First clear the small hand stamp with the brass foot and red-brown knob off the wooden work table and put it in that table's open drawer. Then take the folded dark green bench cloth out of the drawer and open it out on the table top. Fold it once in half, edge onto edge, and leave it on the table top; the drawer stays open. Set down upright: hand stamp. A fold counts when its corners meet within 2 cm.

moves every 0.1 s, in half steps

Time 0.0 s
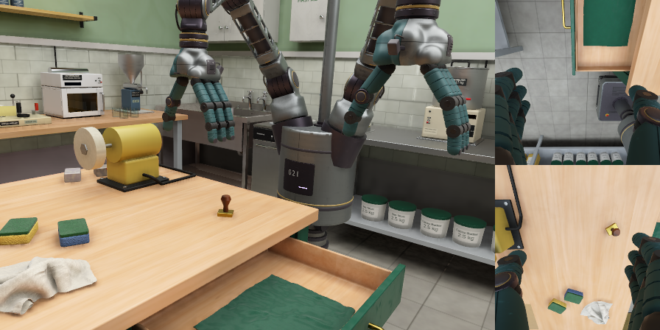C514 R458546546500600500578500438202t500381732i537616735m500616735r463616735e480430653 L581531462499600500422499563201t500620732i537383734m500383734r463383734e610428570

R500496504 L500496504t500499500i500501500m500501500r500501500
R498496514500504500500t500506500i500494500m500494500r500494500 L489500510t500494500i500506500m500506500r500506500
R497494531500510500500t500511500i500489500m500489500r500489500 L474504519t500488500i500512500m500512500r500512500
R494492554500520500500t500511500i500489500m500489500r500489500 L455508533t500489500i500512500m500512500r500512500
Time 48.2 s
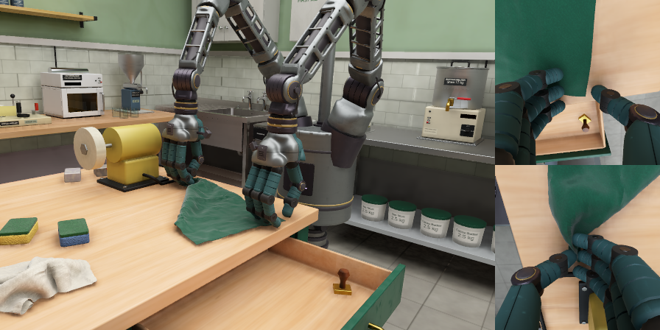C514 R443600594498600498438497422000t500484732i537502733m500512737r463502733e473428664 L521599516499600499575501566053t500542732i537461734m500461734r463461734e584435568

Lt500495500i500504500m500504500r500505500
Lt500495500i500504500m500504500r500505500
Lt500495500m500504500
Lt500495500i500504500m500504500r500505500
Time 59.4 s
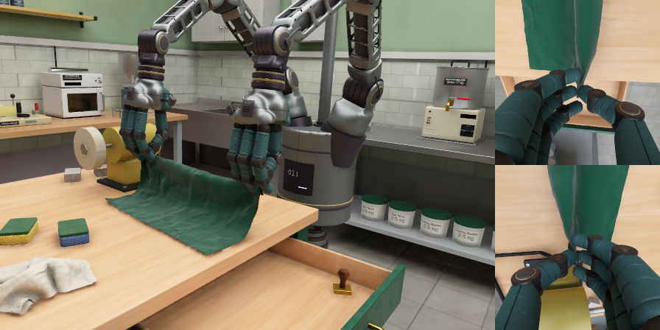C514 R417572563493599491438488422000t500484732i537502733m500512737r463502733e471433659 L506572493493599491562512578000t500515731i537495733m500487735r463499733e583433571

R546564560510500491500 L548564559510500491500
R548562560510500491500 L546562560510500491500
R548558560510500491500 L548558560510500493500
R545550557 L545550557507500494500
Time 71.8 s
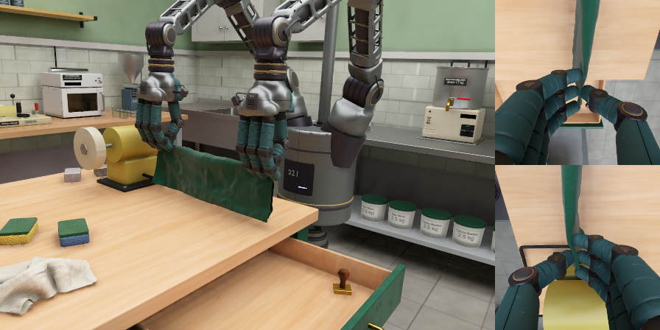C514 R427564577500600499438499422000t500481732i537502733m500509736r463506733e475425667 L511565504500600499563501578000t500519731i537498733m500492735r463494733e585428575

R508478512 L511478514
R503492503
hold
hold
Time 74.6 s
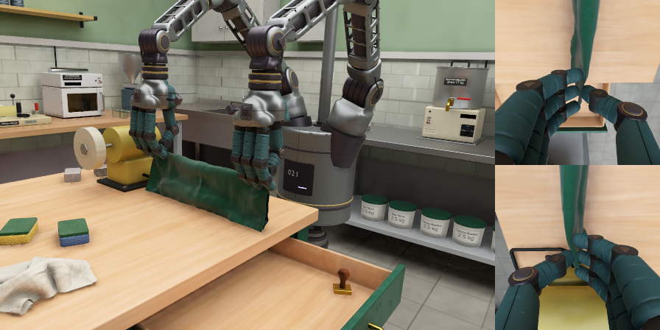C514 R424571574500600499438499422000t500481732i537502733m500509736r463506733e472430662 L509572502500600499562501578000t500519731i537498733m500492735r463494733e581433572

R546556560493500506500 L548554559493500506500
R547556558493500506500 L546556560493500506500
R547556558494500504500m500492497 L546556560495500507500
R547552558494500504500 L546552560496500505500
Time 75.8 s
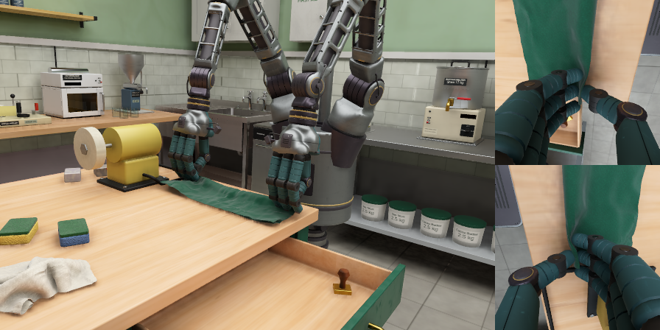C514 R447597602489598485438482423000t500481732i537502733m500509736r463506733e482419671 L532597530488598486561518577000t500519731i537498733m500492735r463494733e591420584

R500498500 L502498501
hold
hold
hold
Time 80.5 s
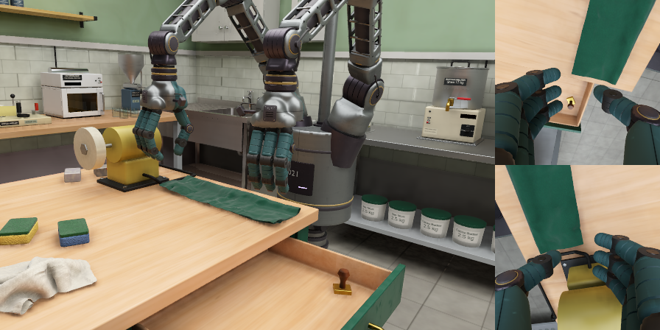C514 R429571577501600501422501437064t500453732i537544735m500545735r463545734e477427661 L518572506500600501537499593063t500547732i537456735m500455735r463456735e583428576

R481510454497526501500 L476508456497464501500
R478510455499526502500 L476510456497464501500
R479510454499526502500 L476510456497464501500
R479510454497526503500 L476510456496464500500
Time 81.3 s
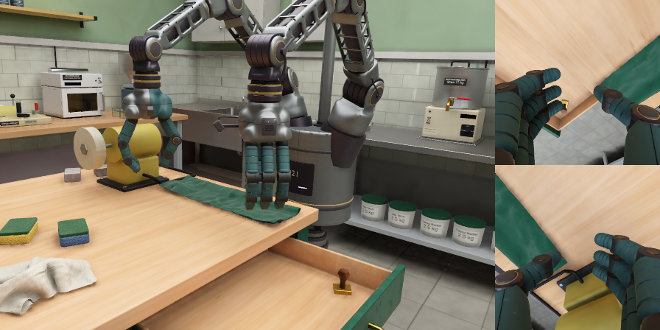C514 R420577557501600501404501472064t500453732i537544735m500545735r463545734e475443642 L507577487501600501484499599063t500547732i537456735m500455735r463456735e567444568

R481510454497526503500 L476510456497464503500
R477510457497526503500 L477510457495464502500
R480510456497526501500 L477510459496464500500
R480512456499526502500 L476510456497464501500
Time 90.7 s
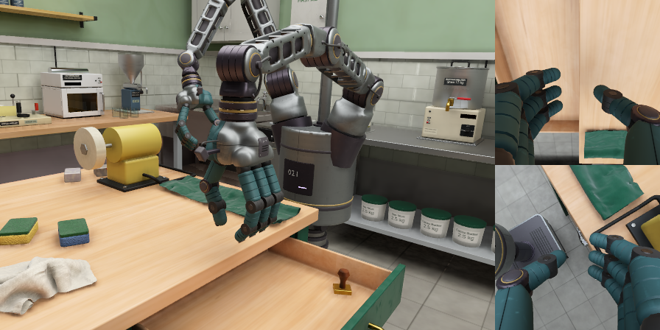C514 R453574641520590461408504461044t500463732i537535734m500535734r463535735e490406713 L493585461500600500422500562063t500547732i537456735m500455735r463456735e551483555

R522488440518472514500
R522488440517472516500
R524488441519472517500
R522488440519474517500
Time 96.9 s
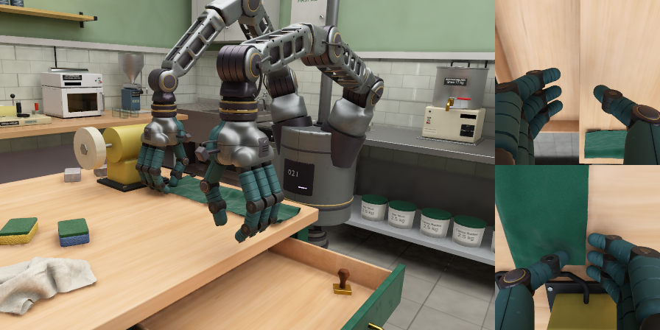C514 R430600578501600502438502422034t500469730i537532734m500532734r463531734e491439634 L493585461500600500422500562063t500547732i537456735m500455735r463456735e551482556

R506500507t500504499i500497499m500497499r500497499
R506498507t500501500i500498500m500498500r500498500
R504498506t500503500i500497500m500497500r500497500
R503498508t500503500r500497500
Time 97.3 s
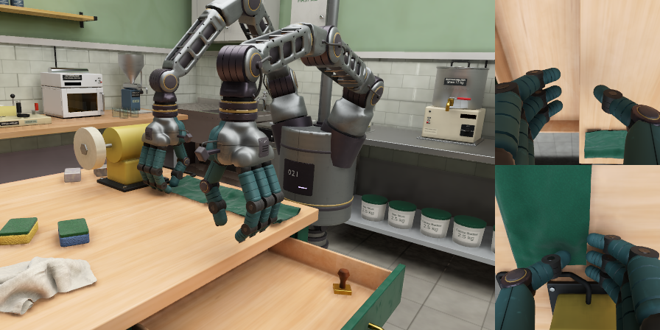C514 R431600579502600502438502422029t500472730i537529734m500529734r463528734e491439635 L493585461500600500422500562063t500547732i537456735m500455735r463456735e551482556

R503500508i500497500m500497500
R504500506t500503500i500497500m500497500r500497500
R504500506i500497500m500497500r500497500
R504498506t500503500i500497500m500497500r500497500
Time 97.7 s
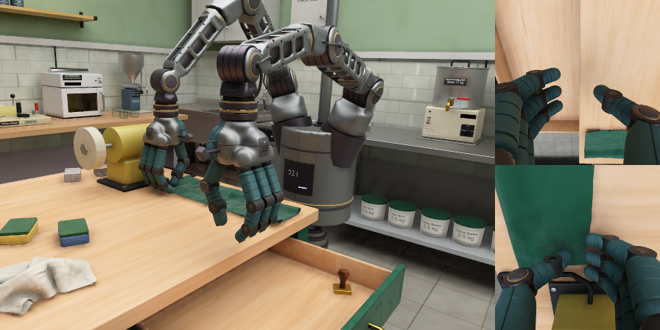C514 R431600580502600502438502422022t500476730i537526734m500526734r463525734e492438635 L493585461500600500422500562063t500547732i537456735m500455735r463456735e551482556

R504500506r500497500
R504500506t500503500i500497500m500497500
R505500509r500498500
R505498509t500503500i500497500m500497500r500498500
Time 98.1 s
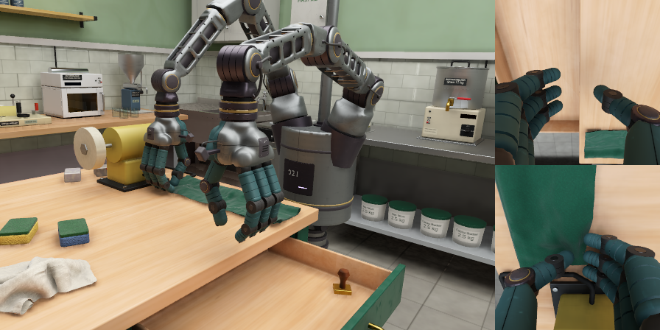C514 R432600581502600501438502422017t500479730i537524734m500523733r463523733e492437636 L493585461500600500422500562063t500547732i537456735m500455735r463456735e551482556

R505500509r500497500
R504500506t500502500i500498500m500498500
Rt500502500i500498500m500498500r500497500
Ri500497500m500497500
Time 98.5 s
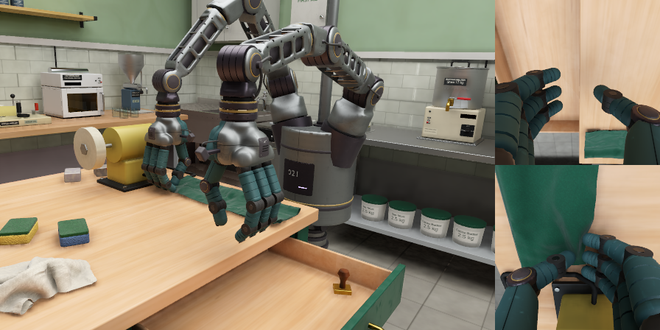C514 R432600582502600501438502422011t500482730i537521733m500521733r463520733e492437636 L493585461500600500422500562063t500547732i537456735m500455735r463456735e551482556

Rt500502500
Rm500498500r500498500
Rt500502500i500498500m500498500r500497500
hold
Rt500502500i500498500m500498500
Ri500498500m500498500r500497500
Rt500502500i500498500
Ri500498500m500498500
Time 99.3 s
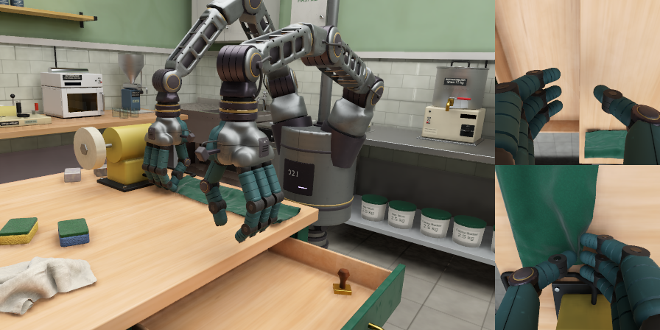C514 R432600582502600502438502421004t500484730i537517733m500517733r463517734e492437636 L493585461500600500422500562063t500547732i537456735m500455735r463456735e551482556

Rt500503500i500498500r500497500
Rm500498500
Rt500503499i500498499
Rm500498499r500496499
Rt500502499i500498499
R502498505t500502499i500498500
R505496504m500498500
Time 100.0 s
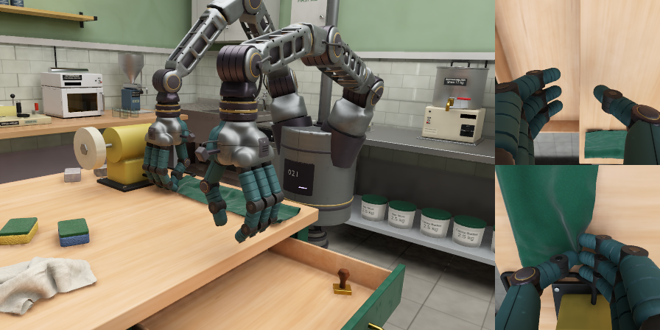C514 R433600582501600502438502421000t500487729i537514733m500515733r463515734e492437636 L493585461500600500422500562063t500547732i537456735m500455735r463456735e551482556

hold
hold
Rt500502500
Ri500499500r500498500
R501494503
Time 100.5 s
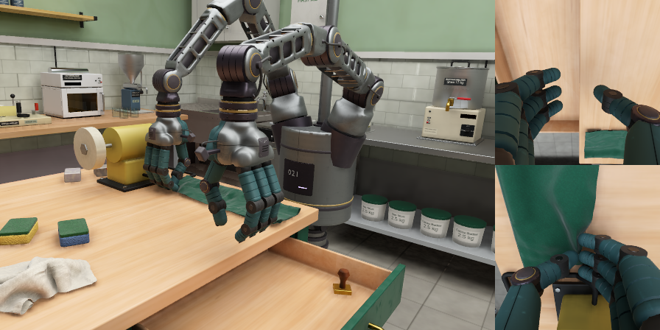C514 R433600582502600502438503422000t500488729i537513733m500514734r463513733e492437636 L493585461500600500422500562063t500547732i537456735m500455735r463456735e551482556

R503490503t500503499m500497499
R503486503i500498500r500497499
R503482503
R504480506t500500501i500500501m500498500r500499500
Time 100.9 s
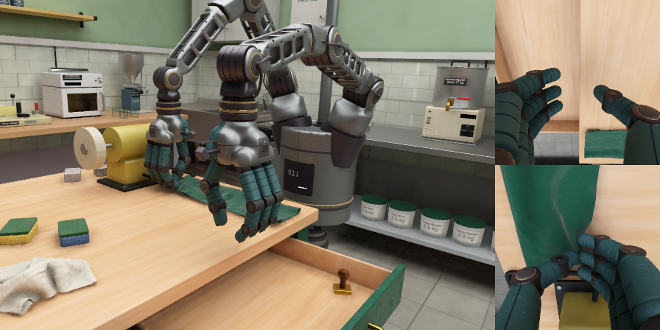C514 R433598582502600502438502422000t500488729i537512733m500515734r463511733e493436637 L493585461500600500422500562063t500547732i537456735m500455735r463456735e551482556

R504480506t500498501i500502501m500499500r500501501
R504480506
R504480506t500500501i500501500m500498500
R504486506t500501500
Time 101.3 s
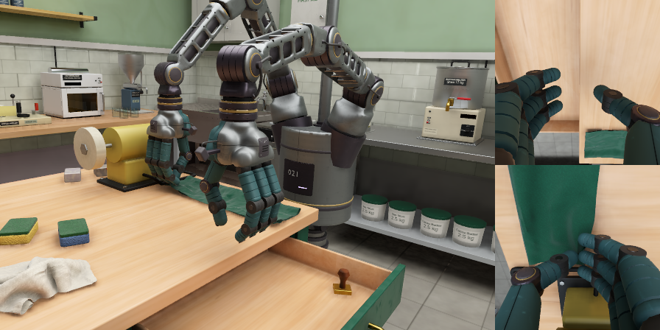C514 R434595583502600501438502422000t500487730i537514734m500514734r463512734e494433639 L493585461500600500422500562063t500547732i537456735m500455735r463456735e551482556

R503492503i500499500r500499500
Rt500499501m500499500
Rt500502501i500497500m500496500r500496500
Ri500496500m500495500
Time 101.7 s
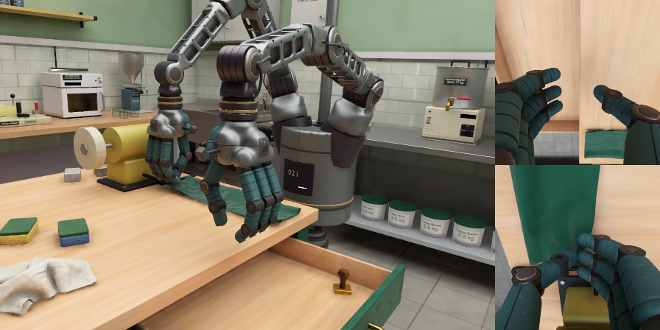C514 R434594583502600502438502422000t500487731i537512734m500513735r463511734e494433639 L493585461500600500422500562063t500547732i537456735m500455735r463456735e551482556

Rt500504501i500496501m500495500r500496501
Rt500501500i500500501m500498499r500500501
R498486499t500493500i500507500m500505499r500509500
R494468493t500487499i500513500m500508499r500515500
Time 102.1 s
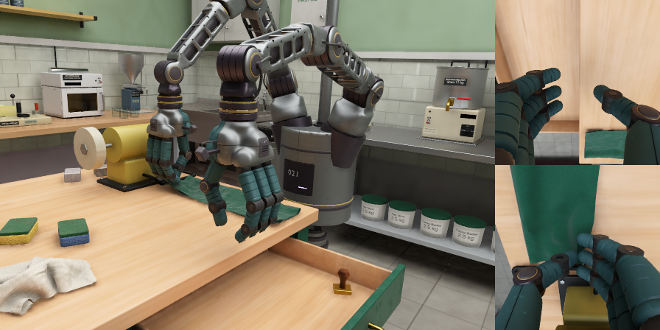C514 R434594583502600502438503422000t500487732i537511735m500513735r463510735e494433639 L493585461500600500422500562063t500547732i537456735m500455735r463456735e551482556

R488452484t500488499i500517500m500508499r500516500
R482446477t500481500i500518500m500518500r500518500
R477448468499500502500t500480500i500519500m500519500r500519500
R471456461t500480500i500517500m500520500r500518500
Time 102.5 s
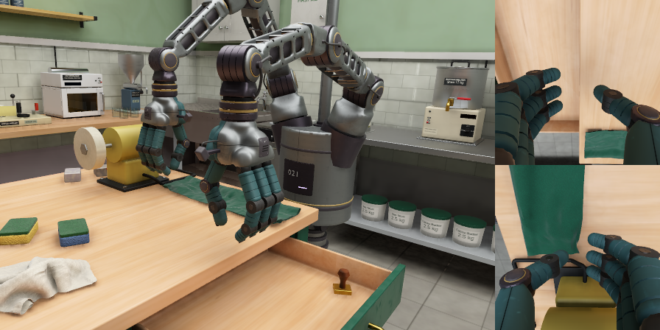C514 R430582576501600501438502422040t500464732i537535734m500533734r463534734e495431641 L493585461500600500422500562063t500547732i537456735m500455735r463456735e551482556

R471466461498500504500m500513500
R475476467
R485484480497500501500
hold
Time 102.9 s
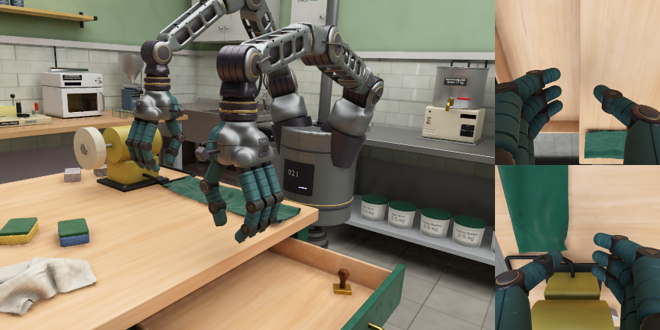C514 R426578570500600501438501422059t500455732i537543735m500542735r463543735e494434638 L493585461500600500422500562063t500547732i537456735m500455735r463456735e551481556

R499496502
hold
Rt500499500m500501500
R499498497499504502500t500498500i500502500m500502500r500502500
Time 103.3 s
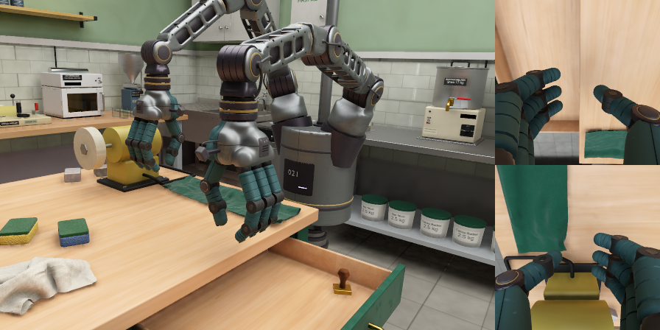C514 R425578570500600500438500422060t500455732i537543735m500543735r463543735e494434639 L493585461500600500422500562063t500547732i537456735m500455735r463456735e551482556

R493502490500510500500
R489504480500520500500
R483508473500526500500
R480512465500532500500
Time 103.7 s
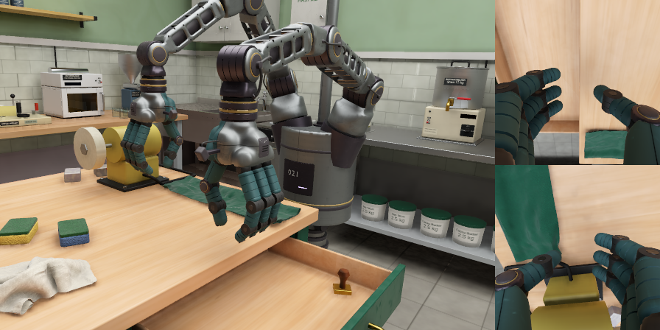C514 R423580565500600501426501432063t500453732i537545735m500544735r463545735e493438634 L493585461500600500422500562063t500547732i537456735m500455735r463456735e551482556

R479512464499534502500
R478512460497534501500e495554456
R478510462497534501500
R478512462497536501500
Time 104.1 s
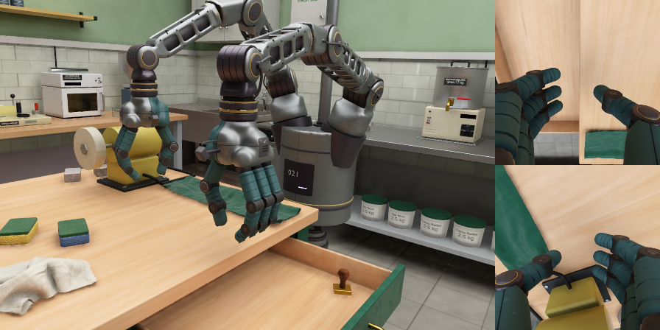C514 R418583558501600501413501451063t500453732i537545735m500544735r463545735e492448626 L493585461500600500422500562063t500547732i537456735m500455735r463456735e551481556

R478512462498536504500
R478512462499534502500
R478512460497534501500
R475512463497536503500
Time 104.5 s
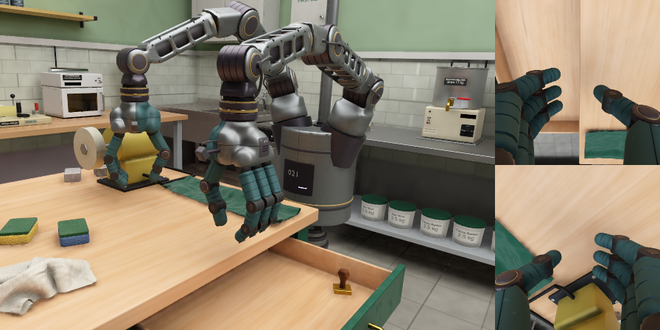C514 R414586549501600502403501476063t500453732i537545735m500544735r463545735e490459620 L493585461500600500422500562063t500547732i537456735m500455735r463456735e551481556

R475512463497536503500
R478510462497534501500
R478512462497534501500
R478514462497534503500
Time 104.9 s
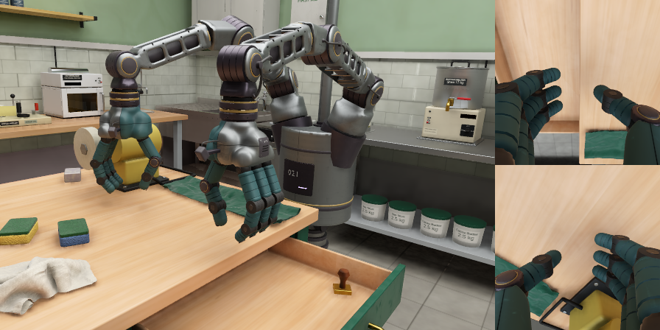C514 R408589539501600502400501506063t500453732i537545735m500544735r463545735e485472615 L493585461500600500422500562063t500547732i537456735m500455735r463456735e551481556

R478514462497534503500
R479512464496532500500
R480510467496530500500
R483508475497524501500
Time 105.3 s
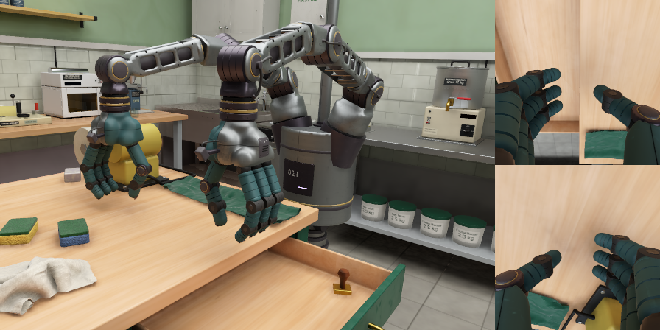C514 R404592531500600501404500529063t500453732i537545735m500544735r463545735e479487613 L493585461500600500422500562063t500547732i537456735m500455735r463456735e551481556

R488504482497518501500
R495502491497510501500
hold
hold
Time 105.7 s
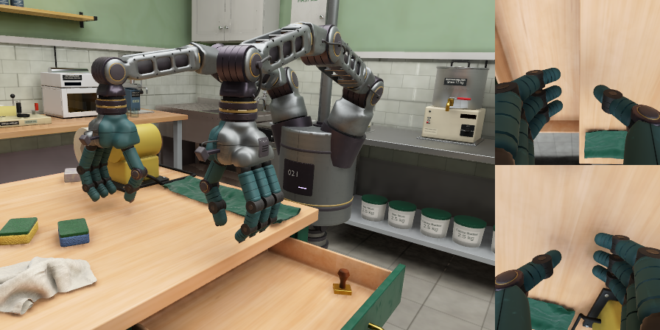C514 R402593529500600501406500535063t500453732i537545735m500544735r463545735e475496614 L493585461500600500422500562063t500547732i537456735m500455735r463456735e551481556

hold
hold
hold
R503496508
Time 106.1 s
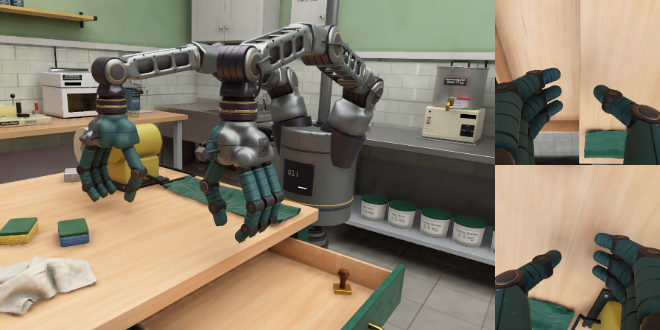C514 R402593529500600501406500535063t500453732i537545735m500544735r463545735e475495614 L493585461500600500422500562063t500547732i537456735m500455735r463456735e551481556

hold
R503494508
hold
hold
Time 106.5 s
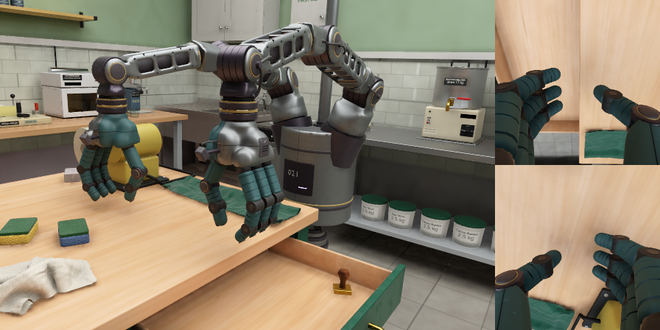C514 R402593529500600501406500535063t500453732i537545735m500544735r463545735e475494613 L493585461500600500422500562063t500547732i537456735m500455735r463456735e551481556

R504482506
R504464506
R502440505
R504428506
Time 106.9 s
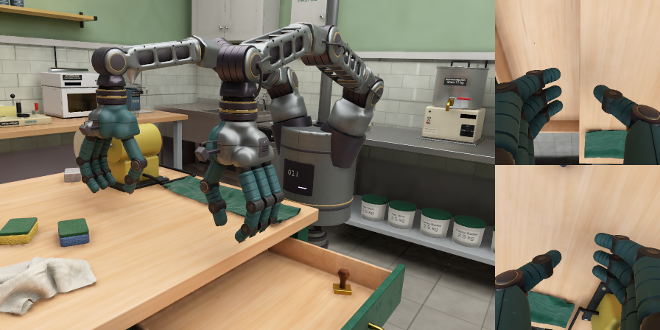C514 R402585529500600500406500535063t500453732i537545735m500544735r463545735e475491614 L493585461500600500422500562063t500547732i537456735m500455735r463456735e551481556

R504424506
R504428506
R505446509
R506466511
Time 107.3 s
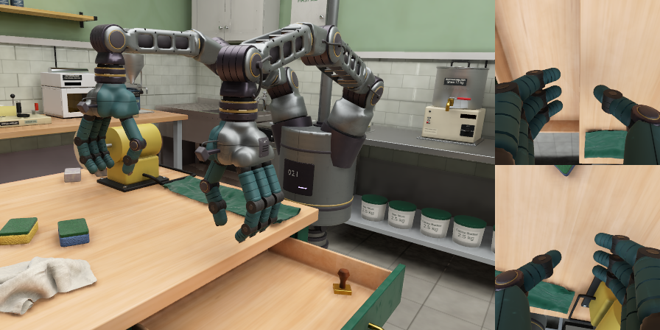C514 R402571528499600500406499535063t500453732i537545735m500544735r463545735e472491616 L493585461500600500422500562063t500547732i537456735m500455735r463456735e551481556

R505484513
hold
hold
hold
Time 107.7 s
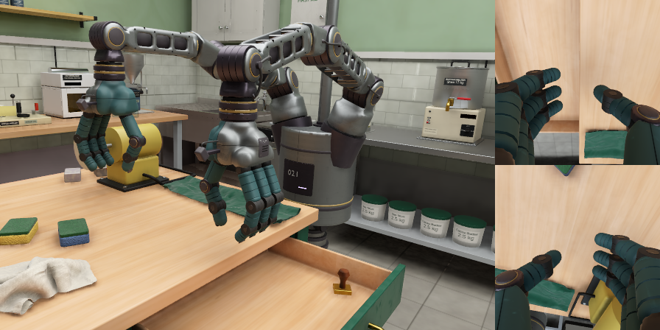C514 R402570528500600501406500535063t500453732i537545735m500544735r463545735e470493617 L493585461500600500422500562063t500547732i537456735m500455735r463456735e551481556

hold
hold
hold
hold
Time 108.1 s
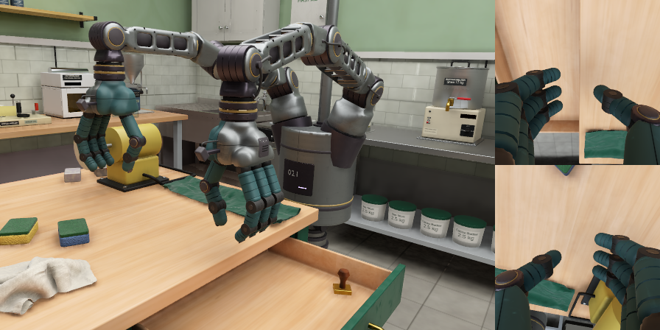C514 R402570529500600501406500535063t500453732i537545735m500544735r463545735e470494617 L493585461500600500422500562063t500547732i537456735m500455735r463456735e551481556

hold
hold
hold
hold
